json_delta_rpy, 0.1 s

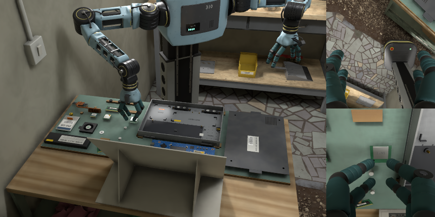R 331 -418 61, 10 -7 -99, 56 83 0, 18, tips 19 -17 131, 19 17 131, -19 17 131, -19 -17 131. L 415 268 219, 0 0 -100, 0 -100 0, 112, tips 19 66 131, 19 -66 131, -19 -66 131, -19 66 131. Base. Camera 1407 -665 925, -75 27 -60, 36 93 -3

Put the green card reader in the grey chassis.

{"right": {"position": {"x": -0.4, "y": 0.3, "z": -4.5}}}
